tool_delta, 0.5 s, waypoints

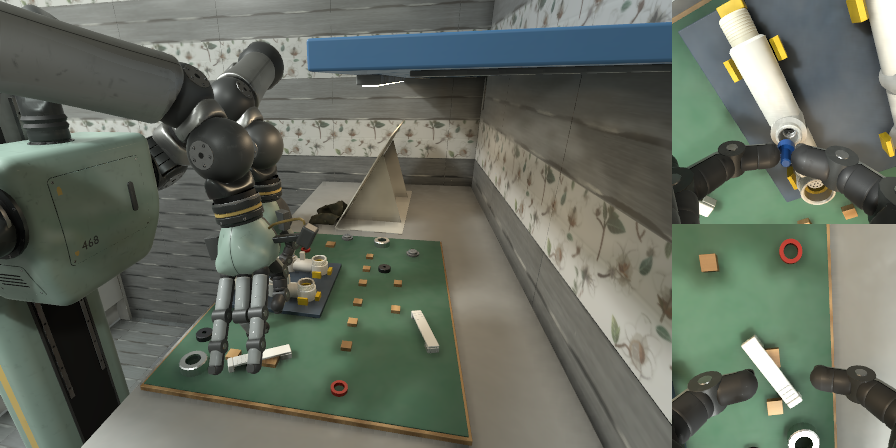R -93 302 404, 19 97 -11, -21 -7 -97, 33, tips 0 -26 129, 23 101 131, 0 25 131, -23 102 129. L -124 327 580, 0 100 0, 66 0 75, 6, tips 0 14 129, 23 -86 141, 0 -10 131, -23 -86 142. Base. Camera 397, -1 37 93, 100 2 0

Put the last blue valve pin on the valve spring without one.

R500500500500500500499t500500500i500502498m500500500r500500500 L504502508500500500494t500496498i500500500m500506497r500495497 B500500500
